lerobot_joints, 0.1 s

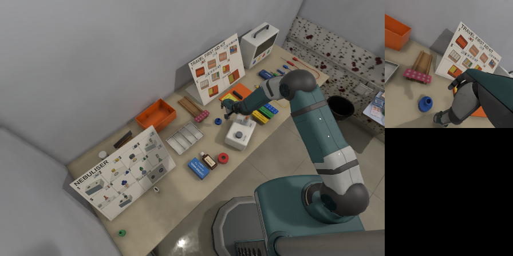R joints -18 61 99 -19 8, 622 202 915, 2 9 -100, 98 20 4, 42, tips 15 8 124, 15 87 125, 6 43 74. Torso joints 818. Base. Camera -32 446 1904, 50 -4 -87, -8 -100 1
{"j1.pos": -17.9, "j2.pos": 60.6, "j3.pos": 98.9, "j4.pos": -18.9, "j5.pos": 7.7, "grip.pos": 44, "thumb_x.pos": 14.6, "thumb_y.pos": 8.0, "thumb_z.pos": 124.5, "index_x.pos": 15.0, "index_y.pos": 86.6, "index_z.pos": 125.4, "middle_x.pos": 5.9, "middle_y.pos": 43.2, "middle_z.pos": 74.5, "t1.pos": 818.2, "forward.pos": 0.0, "left.pos": 0.0, "turn_left.pos": 0.0}

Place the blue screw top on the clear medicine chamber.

{"j1.pos": -19.7, "j2.pos": 65.4, "j3.pos": 91.8, "j4.pos": -15.0, "j5.pos": 1.9, "grip.pos": 55, "thumb_x.pos": 14.6, "thumb_y.pos": -0.5, "thumb_z.pos": 124.4, "index_x.pos": 15.0, "index_y.pos": 93.9, "index_z.pos": 125.3, "middle_x.pos": 5.9, "middle_y.pos": 43.2, "middle_z.pos": 74.6, "t1.pos": 818.2, "forward.pos": -0.1, "left.pos": 0.0, "turn_left.pos": 0.0}
